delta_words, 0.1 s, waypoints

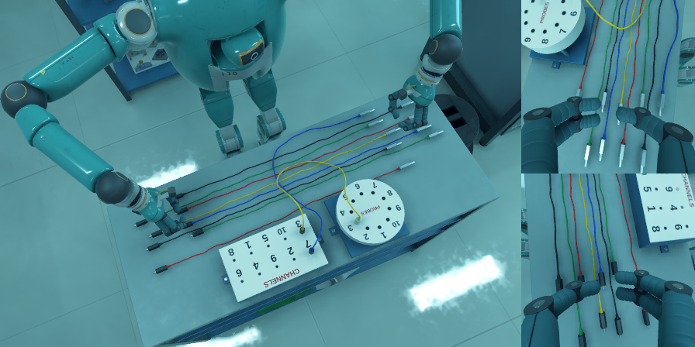R -291 1020 287, 42 91 -4, 27 -17 -95, 18, tips 0 -18 130, 12 17 131, -12 17 131. L 319 1007 547, -28 90 -32, -49 15 86, 18, tips 0 18 129, 12 -17 131, -12 -17 130. Base. Camera 1121, -7 93 37, 100 7 0

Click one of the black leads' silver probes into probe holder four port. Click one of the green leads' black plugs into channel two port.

R left 63 down 17 away 6 tipnear 2 ccw 2 tipleft 13t500500500i500501500m500500500 L right 24 down 25 away 53 tipaway 8 cw 2 tipright 10 close 1t500500500i500500500m500500500 B500500500
